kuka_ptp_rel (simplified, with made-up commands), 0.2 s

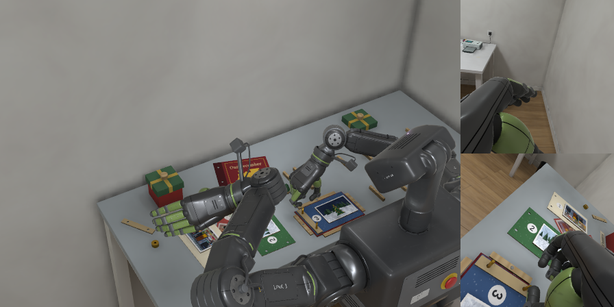R joints 64 32 -67 87 95 -72 -46, 474 -60 860, -2 0 -100, -5 100 0, 16, tips 17 25 106, 17 69 108, 6 43 77, -10 40 66, -21 39 60. L joints 20 122 18 143 -105 108 -22, 323 420 1215, 73 27 -62, 22 -96 -17, 96, tips 15 12 123, 21 -106 124, 4 -106 125, -13 -107 122, -28 -104 102. Torso joints 379. Base. Camera -649 838 2250, 66 -38 -64, -50 -87 0

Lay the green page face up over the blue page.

R: GRIP(17.1)
R: SET_thumb({thumb_x 0.0, thumb_y -1.1, thumb_z 2.0})
R: SET_index({index_x 0.0, index_y 1.2, index_z 3.1})
R: SET_middle({middle_x 0.0, middle_y 1.0, middle_z -0.8})
